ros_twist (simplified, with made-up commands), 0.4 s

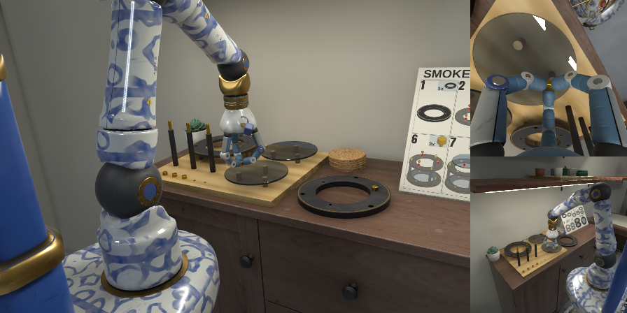R 435 29 68, 0 1 -100, -34 94 1, 8, tips 0 -11 132, 11 7 132, -10 6 133. Base. Camera -363 -544 431, 76 56 -33, 57 -82 -9

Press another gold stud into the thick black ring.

twist: {linear: {x: 0.094, y: -0.203, z: 0.000}, angular: {x: 0.00, y: 0.00, z: 0.00}}
gripper: {position: 0.024}
thumb: {thumb_x: 0.000, thumb_y: 0.000, thumb_z: 0.000}
index: {index_x: 0.000, index_y: 0.000, index_z: 0.000}
middle: {middle_x: 0.000, middle_y: 0.000, middle_z: 0.000}
cmd_vel: {linear: {x: 0.000, y: 0.000}, angular: {z: 0.000}}
